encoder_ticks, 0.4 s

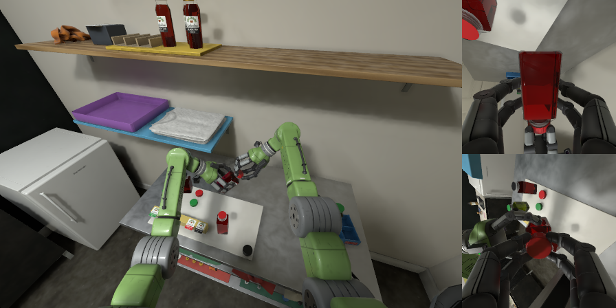R joints 3 29 60 15 91 -131 142, 626 -56 290, -4 67 -75, 5 -74 -67, 22, tips 18 -19 145, 18 19 145, -18 19 145, -18 -18 146. L joints -3 17 39 57 85 -117 -123, 624 -8 243, 15 -72 -67, 99 11 10, 46, tips 18 31 146, 18 -31 145, -18 -30 145, -18 32 147. Torso joints 770. Base. Camera 119 -1 827, 76 -2 -65, -3 -100 0
2079,2373,2734,2218,3085,553,3668,22,18,-19,145,18,19,145,-18,19,145,-18,-18,146,2016,2244,2488,2691,3015,720,649,46,18,31,146,18,-31,145,-18,-30,145,-18,32,147,770,0,0,2048

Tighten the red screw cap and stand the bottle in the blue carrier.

2082,2362,2749,2216,3089,551,3683,7,17,0,137,21,-9,131,-15,-9,131,-15,11,131,2015,2226,2496,2712,3005,730,651,31,18,8,138,18,0,135,-18,0,134,-18,-2,134,771,1,-1,2048
